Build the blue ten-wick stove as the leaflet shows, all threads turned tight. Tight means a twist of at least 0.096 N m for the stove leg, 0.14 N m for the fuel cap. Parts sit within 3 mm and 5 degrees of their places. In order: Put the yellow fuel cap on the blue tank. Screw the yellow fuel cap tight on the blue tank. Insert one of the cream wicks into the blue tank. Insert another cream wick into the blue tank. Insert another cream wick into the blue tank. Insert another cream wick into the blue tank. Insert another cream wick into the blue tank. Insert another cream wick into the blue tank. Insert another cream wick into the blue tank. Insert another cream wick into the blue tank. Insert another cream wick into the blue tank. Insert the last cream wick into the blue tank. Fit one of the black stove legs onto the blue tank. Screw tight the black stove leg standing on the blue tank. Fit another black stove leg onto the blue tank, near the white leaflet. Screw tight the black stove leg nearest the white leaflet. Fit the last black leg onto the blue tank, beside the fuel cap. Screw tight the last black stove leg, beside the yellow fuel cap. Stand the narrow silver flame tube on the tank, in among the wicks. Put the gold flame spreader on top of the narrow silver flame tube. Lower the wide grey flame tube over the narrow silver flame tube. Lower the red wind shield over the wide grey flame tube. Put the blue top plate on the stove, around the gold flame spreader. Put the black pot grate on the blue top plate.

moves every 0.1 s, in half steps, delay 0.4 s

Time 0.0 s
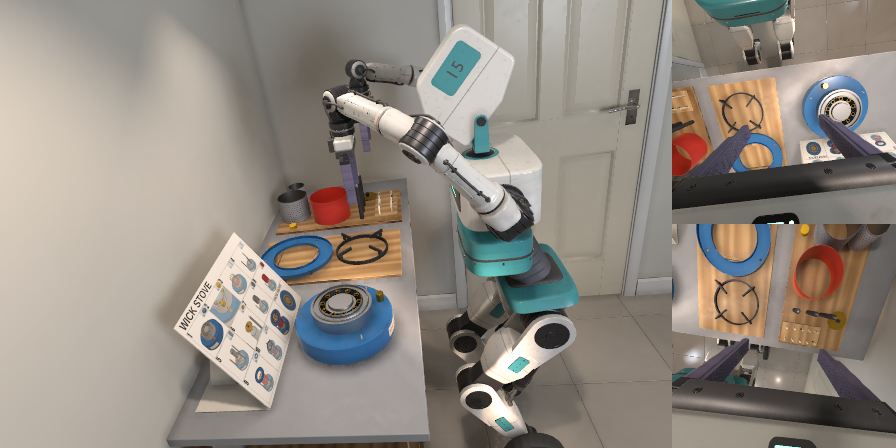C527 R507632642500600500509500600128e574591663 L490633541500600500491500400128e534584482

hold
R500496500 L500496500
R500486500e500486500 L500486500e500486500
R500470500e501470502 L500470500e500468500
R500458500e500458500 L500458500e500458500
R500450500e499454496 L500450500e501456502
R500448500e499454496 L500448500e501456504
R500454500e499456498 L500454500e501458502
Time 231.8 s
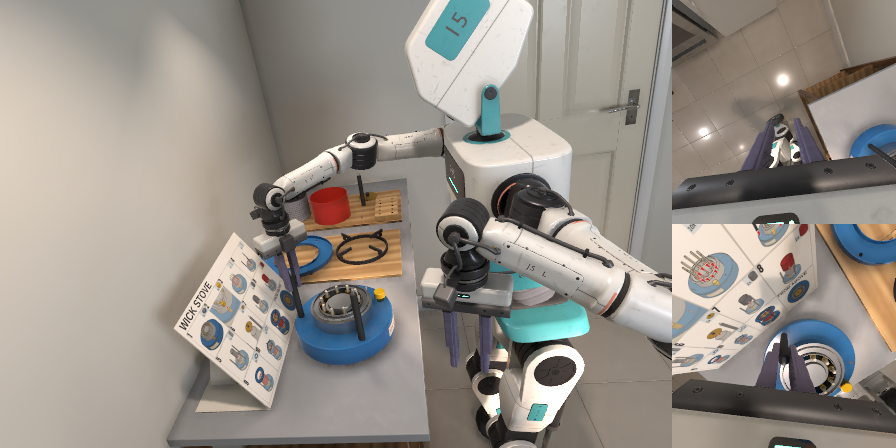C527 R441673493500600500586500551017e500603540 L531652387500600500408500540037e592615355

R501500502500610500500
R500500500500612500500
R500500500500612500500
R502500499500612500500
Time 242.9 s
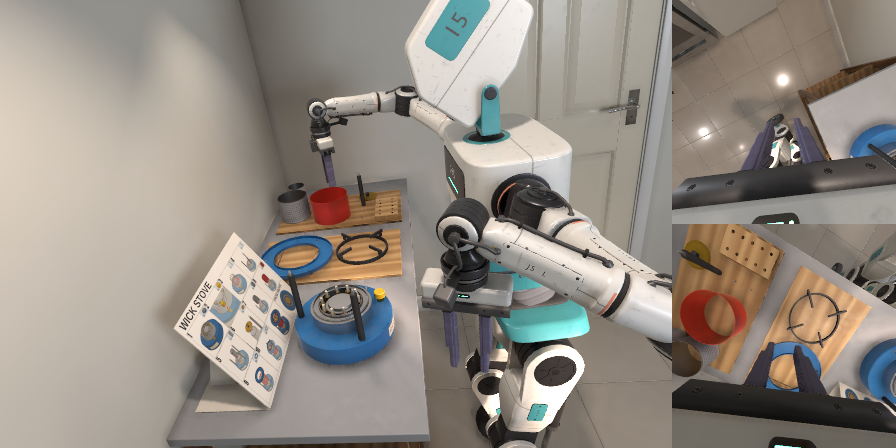C527 R469653613500600500523500403036e544594620 L531652387500600500408500540037e592615355

R499500498
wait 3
B500500502
B500500507
B500500514
B500500522
R499500498 B500500529
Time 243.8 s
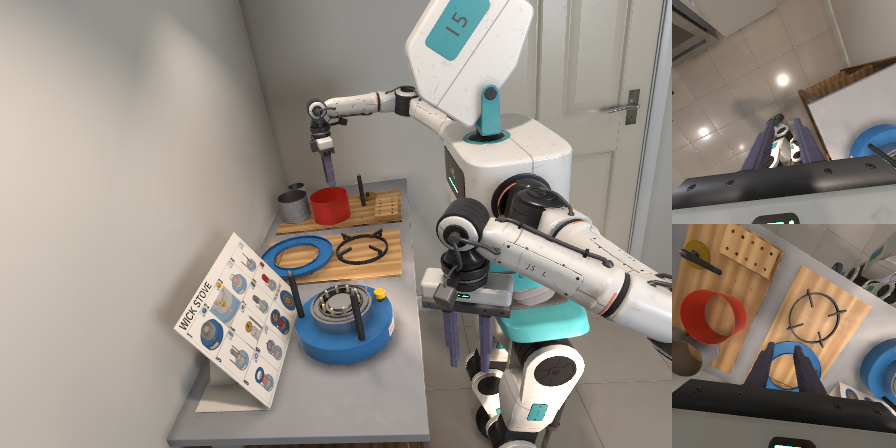C527 R469653613500600500523500403036e543594619 L531652387500600500408500540037e592615355

L502500499 B500500537
B500500543
R499500498 B500500550
B500500556
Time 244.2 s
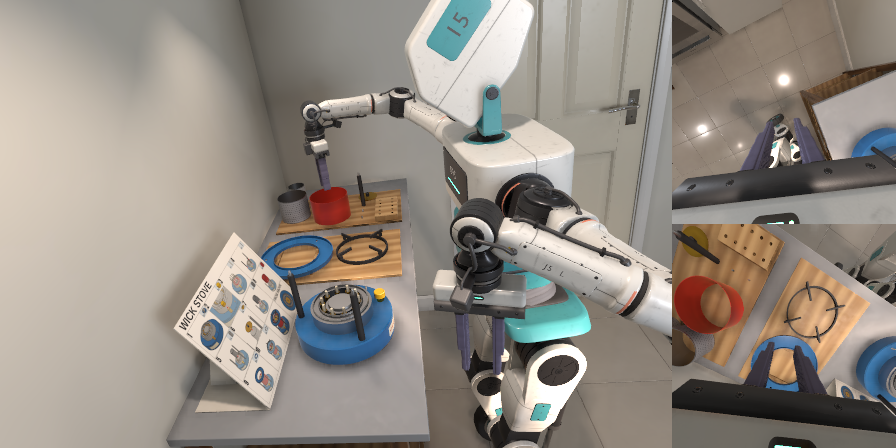C527 R463653607500600500528500404036e539594618 L536652384500600500406500535037e598615356

B500500561
B500500566
L502500499 B500500570
R499500498 B500500574
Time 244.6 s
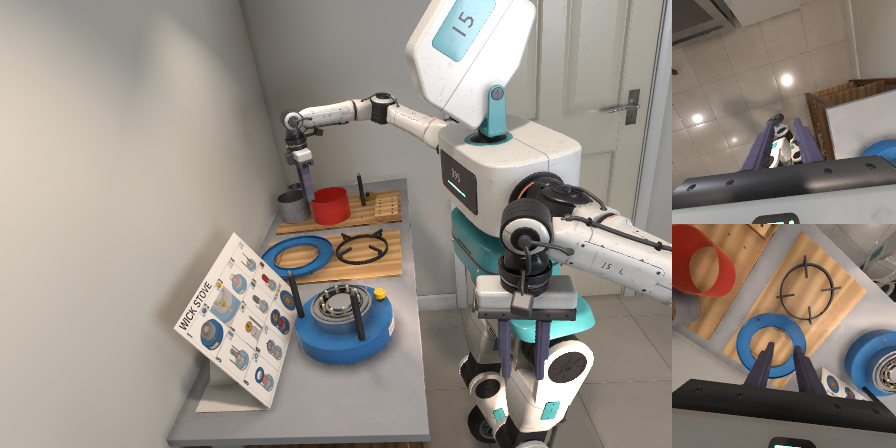C527 R448653588500600500541500409036e522594610 L552652378500600500402500522037e615615358

B500500577
B500500580
B500500582
B500500583
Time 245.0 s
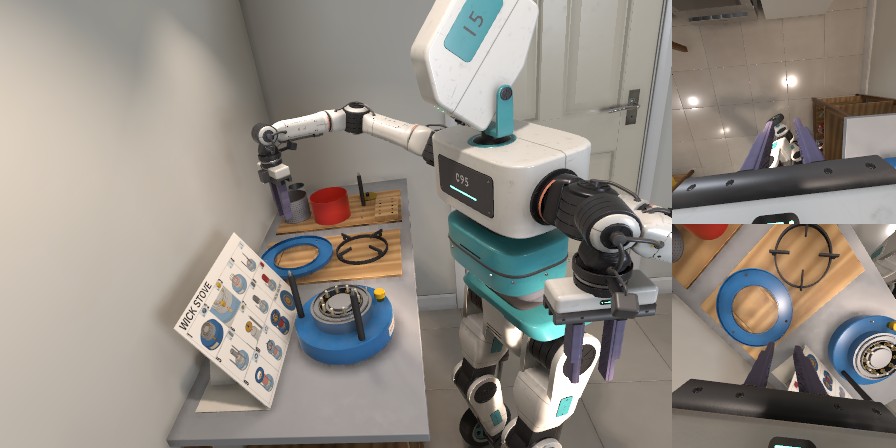C527 R431653557500600500559500419036e500594595 L576652373500600500400500502037e641615366

B500500583
B500500583
B500500582
B500500580
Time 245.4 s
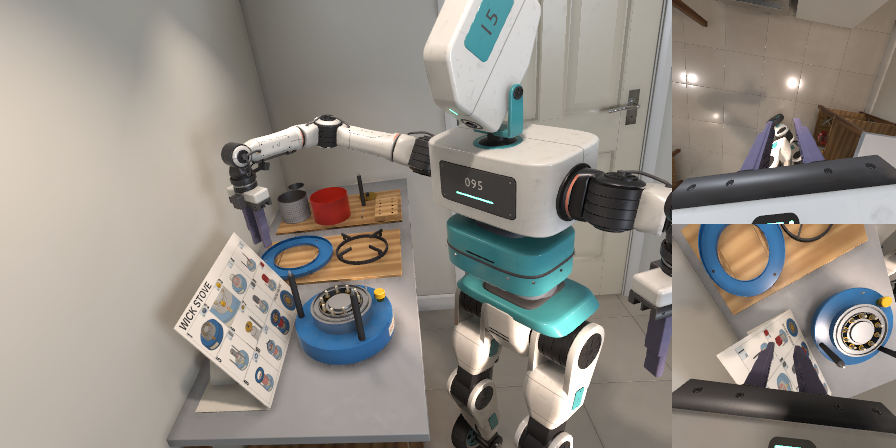C527 R420653517500600500577500436036e477594570 L605652374500600500403500477037e670615383

B500500577
B500500574
B500500571
B500500566
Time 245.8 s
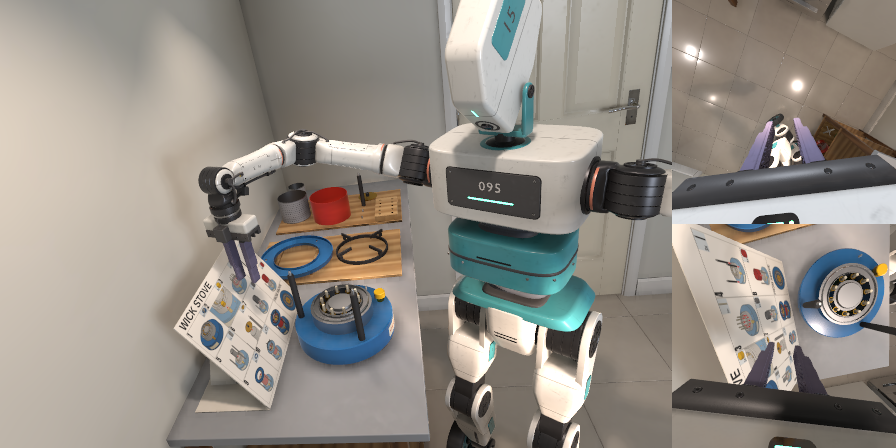C527 R419653474500600500590500457036e461594540 L634652382500600500411500454037e694615407

B500500561
B500500556
R498500501 B500500550
B500500544
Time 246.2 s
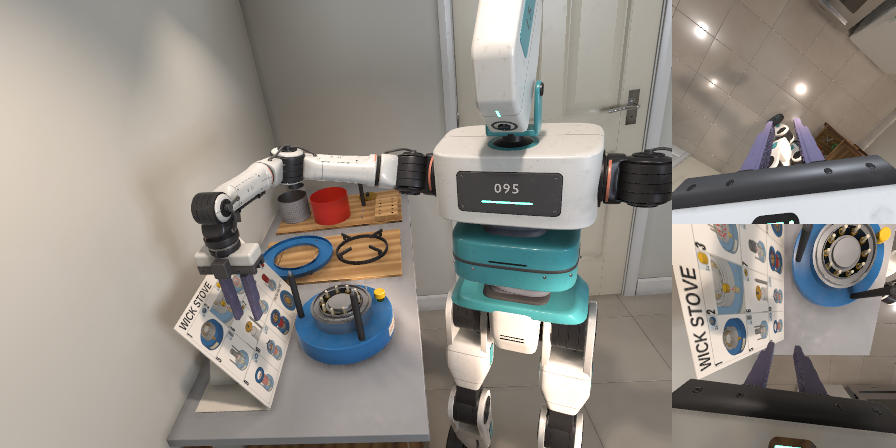C527 R428653433500600500598500480036e452594503 L659652396500600500426500433037e713615440

R499500503 L499500498 B500500537
B500500530
B500500523
L498500501 B500500515
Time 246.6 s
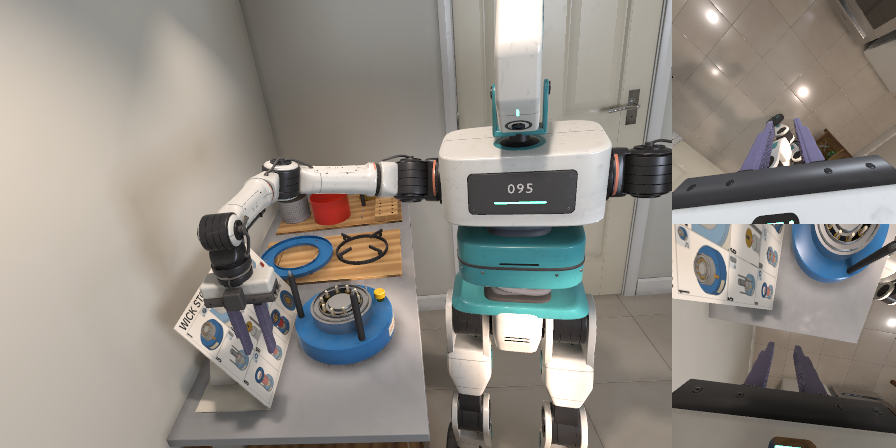C527 R439653409500600500600500496036e452594482 L673652409500600500437500422037e719615460

R499500503 L497500499 B500500507
B498500499
R498500501 B492500491
B485500481
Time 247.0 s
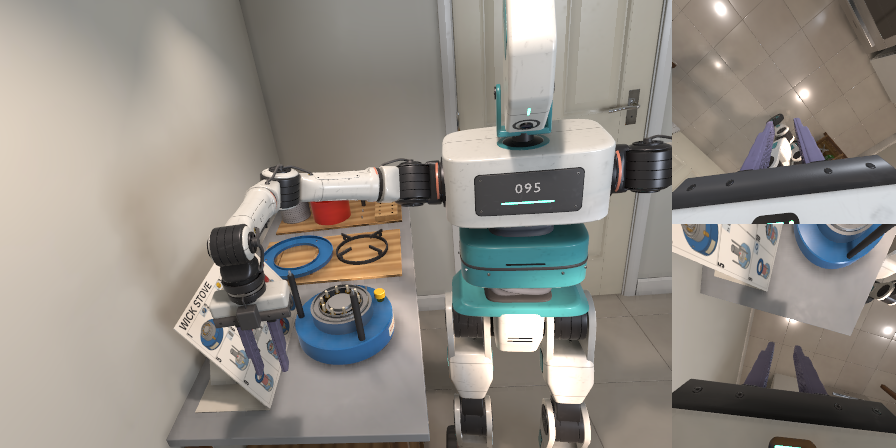C527 R445653399500600500600500503036e453594474 L679652415500600500443500418037e721615468

B477501471
R500500504 B470501461
B463501453
R499498503 L498500501 B457502446
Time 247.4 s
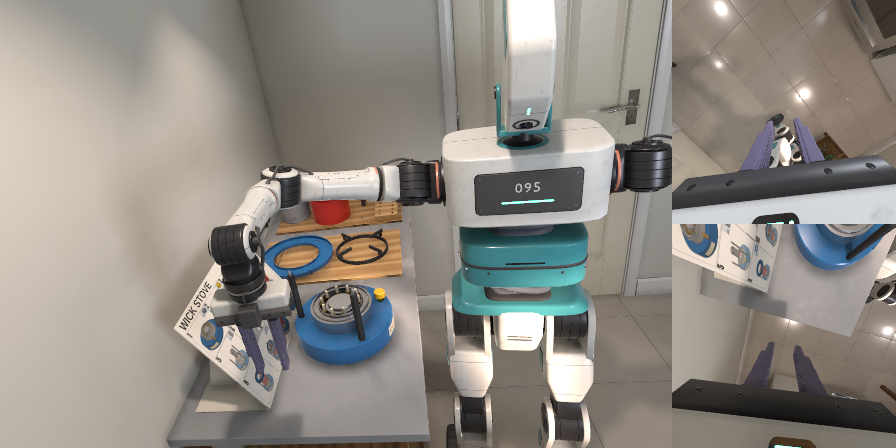C527 R444653403500600500600500502036e453594475 L678652415500600500442500419037e721615469

R499498503 B451503439
B447503433
R501498504 B443504428
L500498500 B440504424
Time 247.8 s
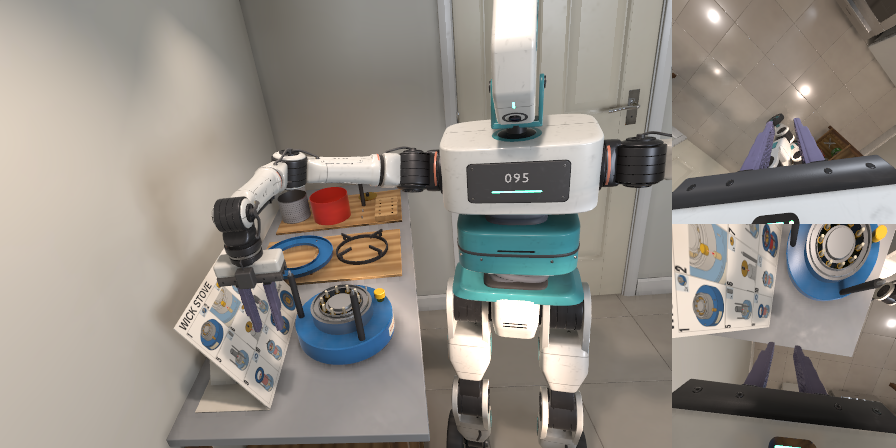C527 R437653441500600500599500487036e457594513 L670652419500600500430500428037e721615465

B438505421
B438505420
B437505420
B438504421
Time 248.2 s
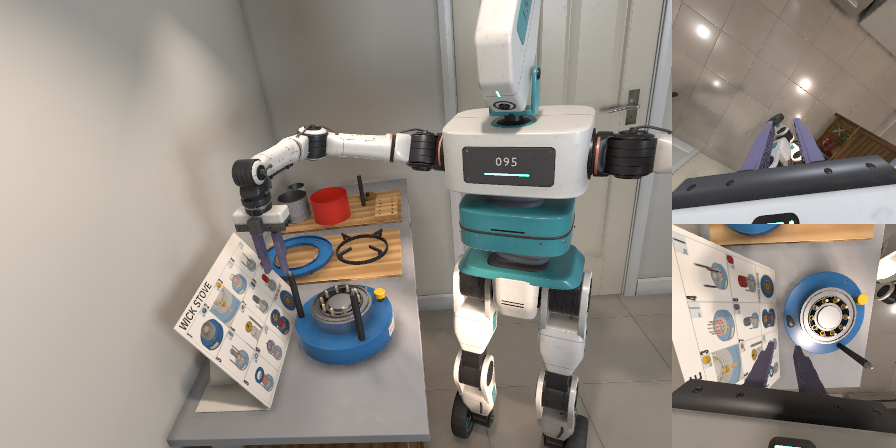C527 R436653491500600500595500469036e467594551 L661652425500600500418500443037e721615462

B440504423
B442504426
B445504430
B450503436
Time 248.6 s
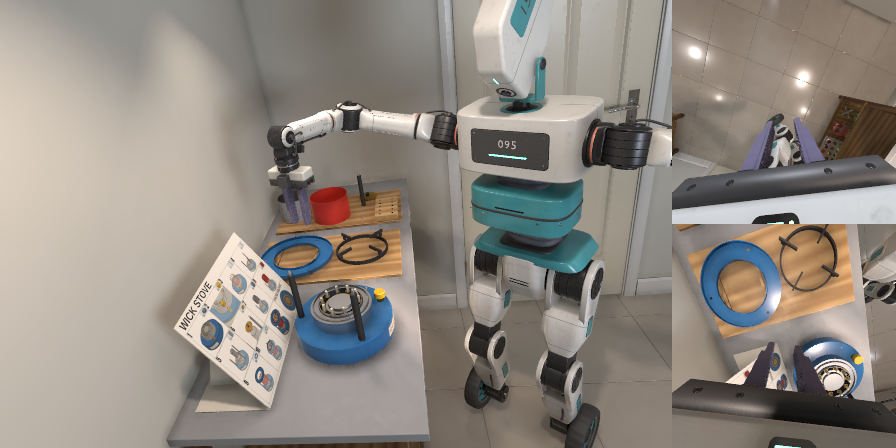C527 R450653554500600500585500447036e494594604 L652652435500600500407500464037e718615456

R499500498 B455503443
L499502498 B461502450
B467501458
R499500496 B474501466
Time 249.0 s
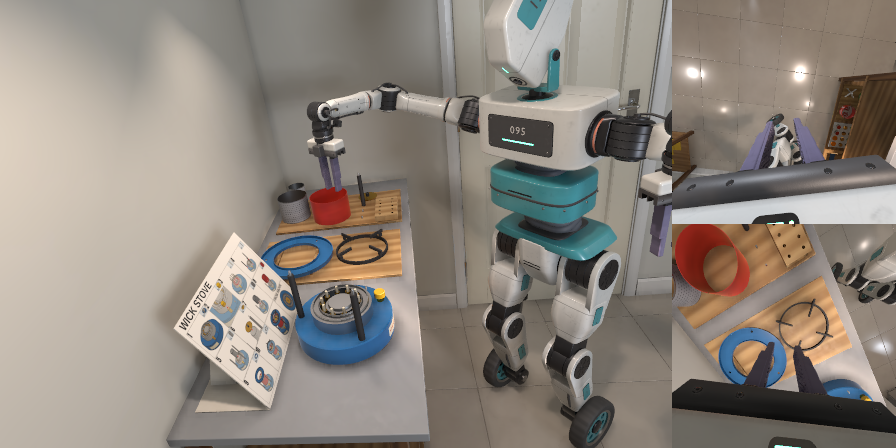C527 R475653606500600500571500429036e530594647 L646652446500600500401500486037e715615452

L500500500 B481500476
B488500485
R497502497 L499500498
hold
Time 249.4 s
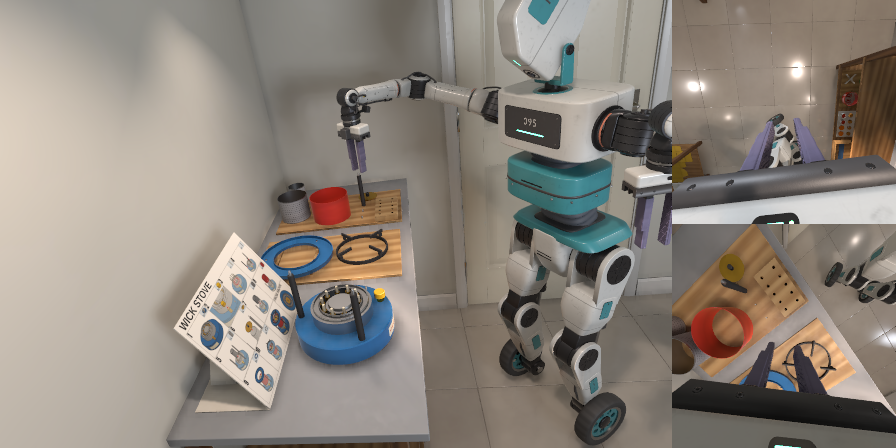C527 R498653637500600500560500420036e561594671 L644652454500600500400500500037e713615449

hold
R500500500
hold
hold
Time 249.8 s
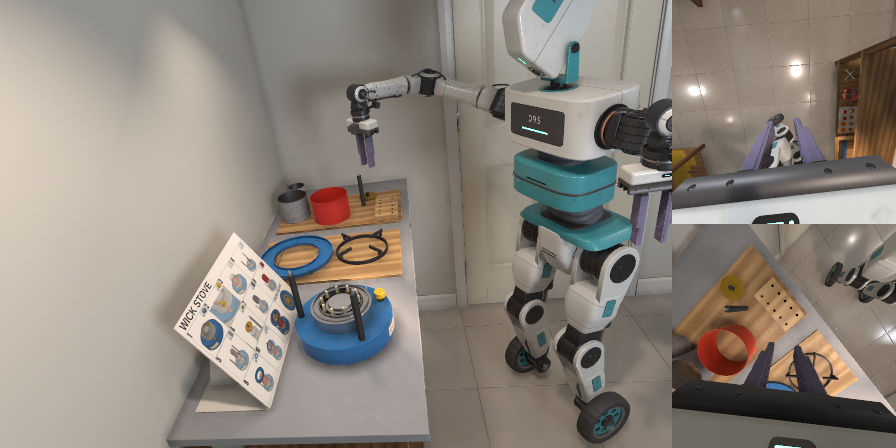C527 R504653644500600500557500418036e571594677 L644652456500600500400500504037e712615449

hold
R496502512500482500500
R492504531500460500500
R486510554500442500500
R481514575500428500500
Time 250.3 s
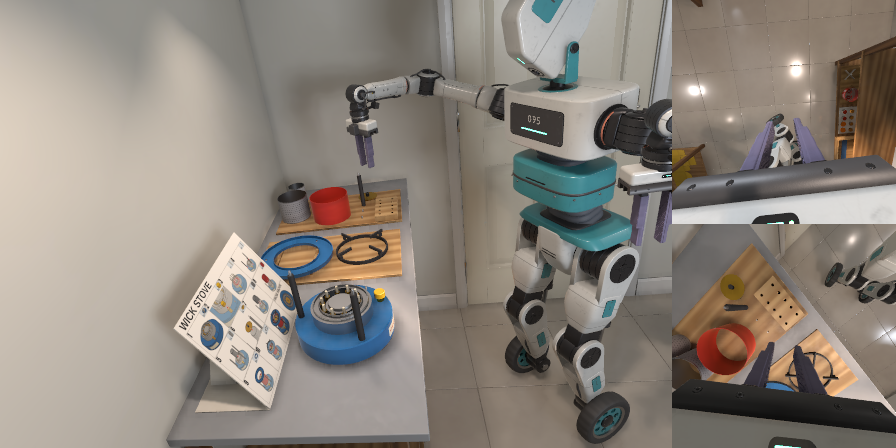C527 R504653644500600500557500418036e570594677 L644652455500600500400500504037e712615449

R478518585500422500500
R477520588500420500500
R477524588501418502500
R478528585503422501500
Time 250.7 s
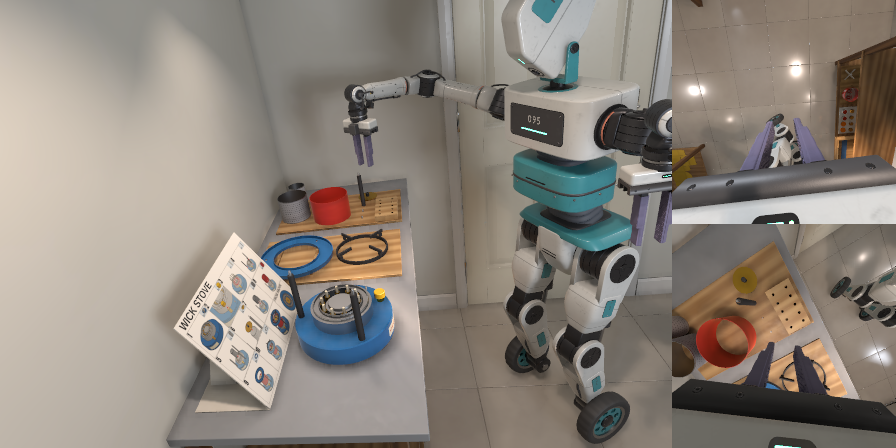C527 R501654652500600500581500441036e571596679 L644652456500600500400500504037e712615449

R481534575503436501500
R485538561502454499500
R490534536500474500500
R496526512
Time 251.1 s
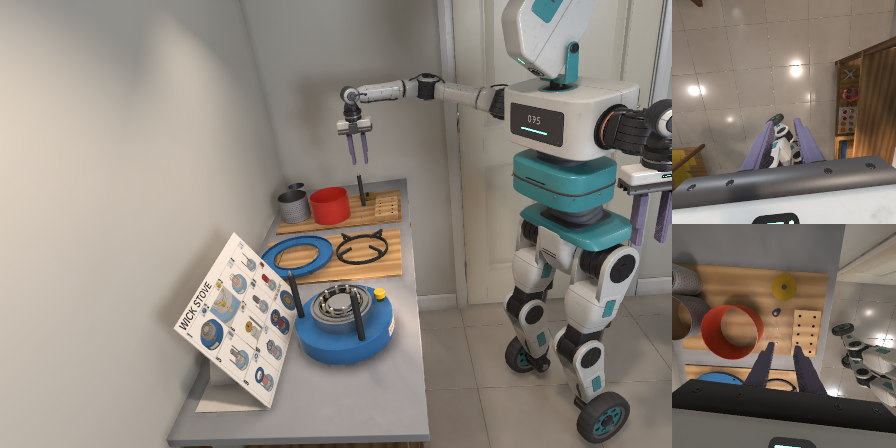C527 R496659671500600499600500497036e571599679 L644652456500600500400500504037e712615449

R498514501
hold
R500502500
hold
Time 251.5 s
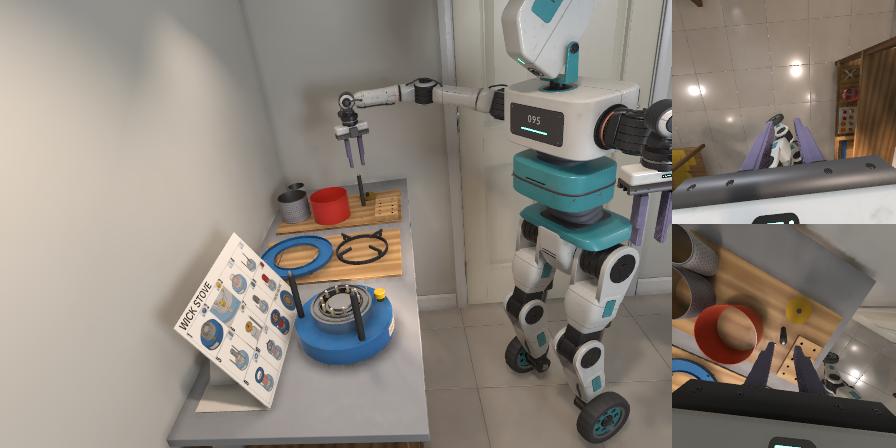C527 R494667682500600499597500525036e568602677 L644652456500600500400500504037e712615449

hold
hold
R500510500
R500524500
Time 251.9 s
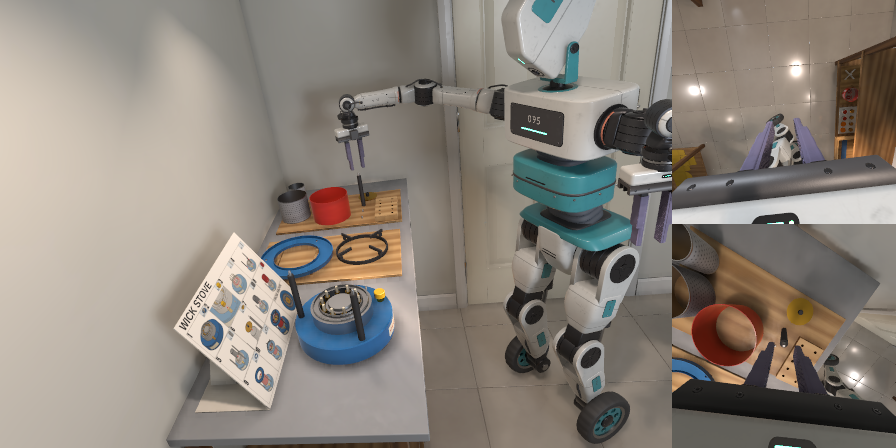C527 R493668682500600500597500525036e568602677 L644652455500600500400500504037e712615449

R500542500e501508502
R500554500e503508501
R500558500e498518501
R500556500e497520499
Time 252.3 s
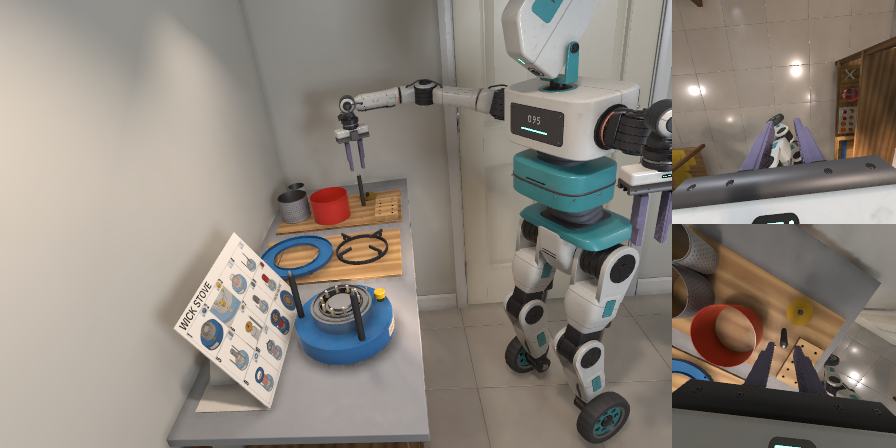C527 R494669682500600500597500525036e568603677 L644652455500600500400500504037e712615449

R500542500
R500524500501500502472
R500512500
R500506500
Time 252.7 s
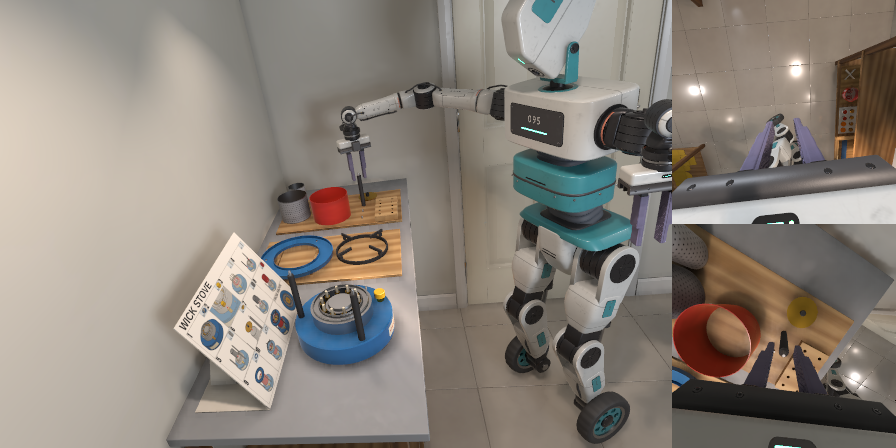C527 R494681682500600500597500525036e568605677 L644652456500600500400500504037e712615449

hold
hold
hold
hold
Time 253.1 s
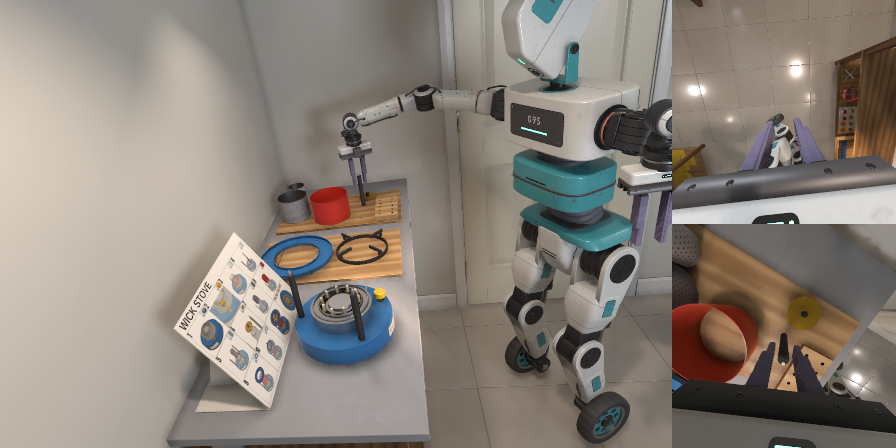C527 R494686682500600500597500525021e568607677 L644652456500600500400500504037e712615449

hold
hold
R498502501
hold
R498502501500500500500
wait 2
R500482500500486500500
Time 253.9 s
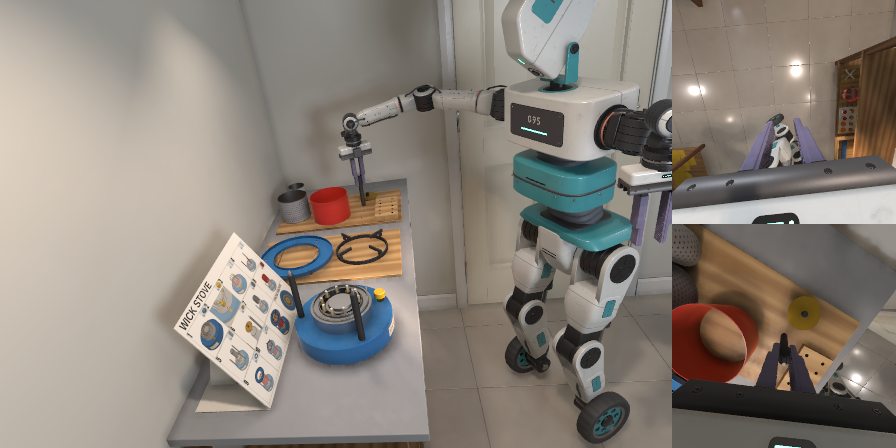C527 R494686682500600500597500525017e568608677 L644652456500600500400500504037e712615449

R500462496500470500500
R510442471500456500500
R523434442500446500500
R533440413500440500500
